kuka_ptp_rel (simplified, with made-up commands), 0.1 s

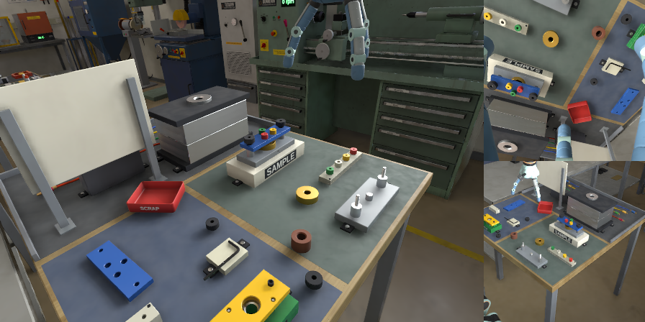R joints 11 -3 85 2 88 -100, 388 -64 1193, 0 0 -100, 0 100 0, 142, tips 0 -82 147, 71 41 147, -71 41 147. Torso joints 208. Base. Camera 75 361 1303, 71 -48 -51, -60 -80 -8

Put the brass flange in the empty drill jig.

PTP_REL {A1 -0.12, A2 -0.20, A3 0.18, A4 -0.05, A5 -0.04, A6 0.12}
SET_base({forward 1.4, left 6.0, turn_left -0.03})
